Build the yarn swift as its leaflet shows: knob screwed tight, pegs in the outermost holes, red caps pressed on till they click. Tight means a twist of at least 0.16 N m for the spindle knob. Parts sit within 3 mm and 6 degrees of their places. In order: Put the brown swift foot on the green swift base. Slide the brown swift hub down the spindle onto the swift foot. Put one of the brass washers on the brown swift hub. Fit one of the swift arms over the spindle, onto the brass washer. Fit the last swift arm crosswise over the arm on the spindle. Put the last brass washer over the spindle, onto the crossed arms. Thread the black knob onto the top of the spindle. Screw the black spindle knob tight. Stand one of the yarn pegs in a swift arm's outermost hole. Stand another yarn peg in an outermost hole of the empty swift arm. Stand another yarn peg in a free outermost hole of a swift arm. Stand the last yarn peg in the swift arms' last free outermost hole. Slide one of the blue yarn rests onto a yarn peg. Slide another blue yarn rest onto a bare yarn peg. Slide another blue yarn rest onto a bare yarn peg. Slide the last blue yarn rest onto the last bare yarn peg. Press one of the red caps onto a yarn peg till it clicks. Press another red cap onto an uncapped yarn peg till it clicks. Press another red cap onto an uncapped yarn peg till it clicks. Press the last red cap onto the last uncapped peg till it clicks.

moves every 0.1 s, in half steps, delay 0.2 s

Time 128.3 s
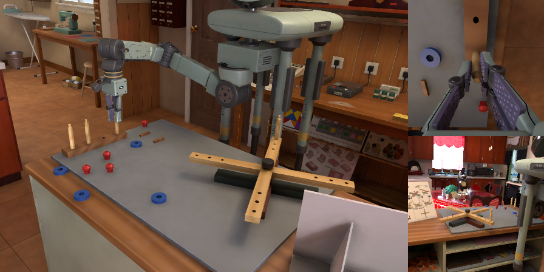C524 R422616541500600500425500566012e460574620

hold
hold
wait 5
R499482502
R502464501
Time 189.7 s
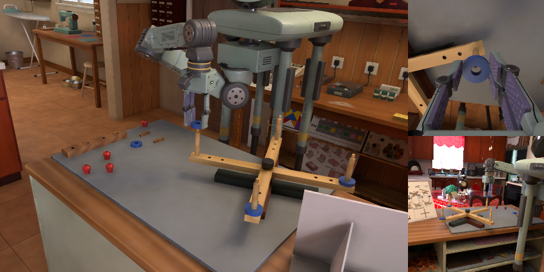C524 R497593478500600500416500554038e454554555

R498508499
R501514498
R501520498
R500524500
R499526502
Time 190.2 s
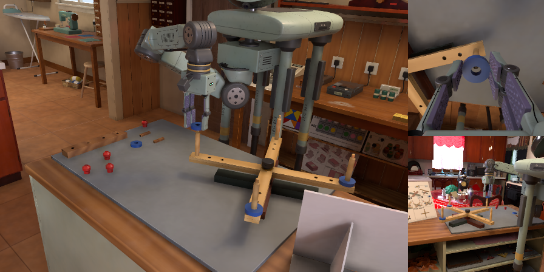C524 R497594478500600500416500554038e454554555

R500524500
R500518500
R500512500
hold
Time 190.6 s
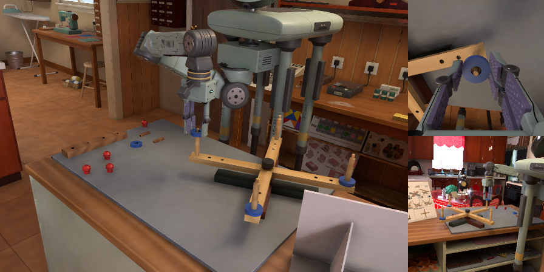C524 R497599478500600500416500554038e452556555

hold
hold
R500514500
R500528500
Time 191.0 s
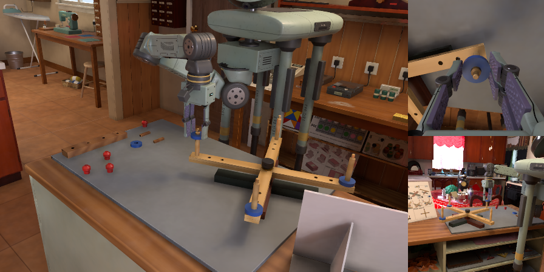C524 R497601478500600500416500554038e452557555

R500540500
R500544500
R500546500
R500542500
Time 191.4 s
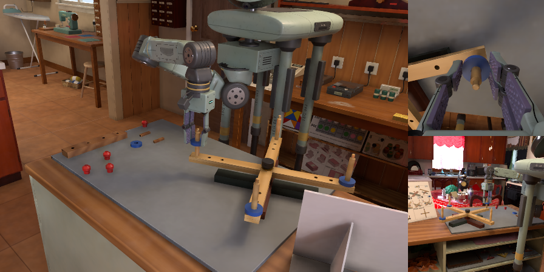C524 R497608478500600500416500554038e451559555

R500532500
R500516500500500500517
R500508500
hold
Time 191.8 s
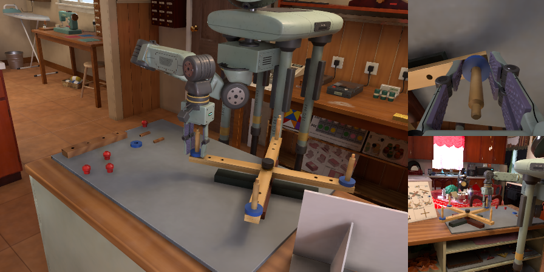C524 R497616478500600500416500554038e450562555

hold
hold
hold
hold
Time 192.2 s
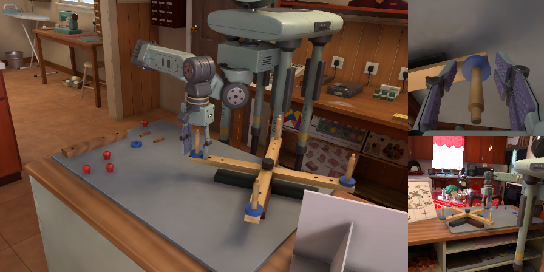C524 R497616478500600500416500554055e449563555

hold
R500478500
R500456500
R497432501e508480501
R496420505
R494416509
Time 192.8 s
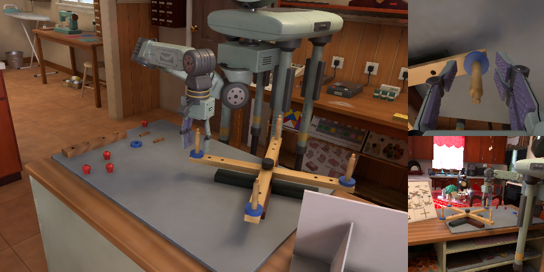C524 R497610478500600500416500554056e450561555

R493422512502500501505
R491430516
R488438519
R484448524500500500500
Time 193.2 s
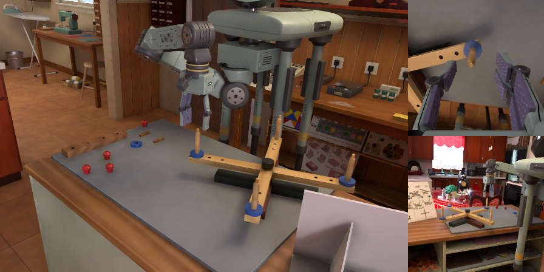C524 R495592480500600500416500554059e453555556

R482458527
R479468530
R478476534
R474488537
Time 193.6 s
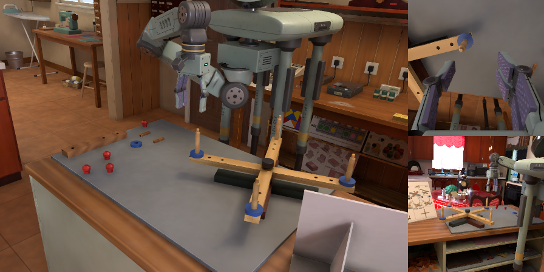C524 R492581486500600499416500554061e454551561

R472498543
R467508549
R466518553
R462528556
